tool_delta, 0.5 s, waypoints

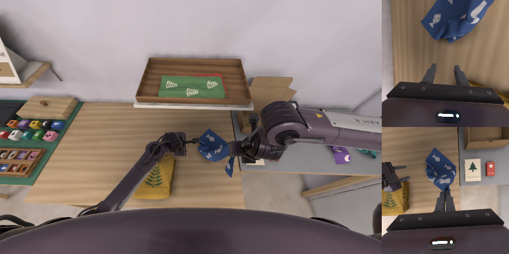R 180 513 246, 0 93 37, 100 0 0, 2. L -32 701 366, 21 89 40, 4 40 -92, 45. Base. Head 0 55. Camera 1615, 0 82 57, 100 0 0

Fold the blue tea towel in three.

R510500476500500500498 L500500499 B500500500
